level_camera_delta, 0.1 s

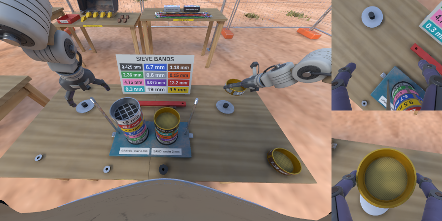R 392 415 473, -5 77 64, 100 -1 9, 101, tips 0 -60 147, 0 58 147. L -304 326 315, -25 93 28, 74 0 67, 121, tips 0 69 146, 0 -68 147. Base. Camera 545, 0 80 59, 100 0 0

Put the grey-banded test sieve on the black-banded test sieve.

R450479483499491500485t500519501i500469499 L459528527501500500499t500501500i500500500 B500500500
